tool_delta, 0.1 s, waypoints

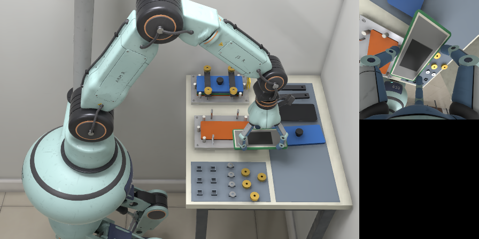R 232 1113 860, 1 100 -6, 1 -6 -100, 96, tips 0 -53 148, 50 28 147, -49 29 146. Base. Camera 1209, 0 77 64, 100 1 0

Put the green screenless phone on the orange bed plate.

R450452497501499497486t500508500i497494500m502494500 B499500500
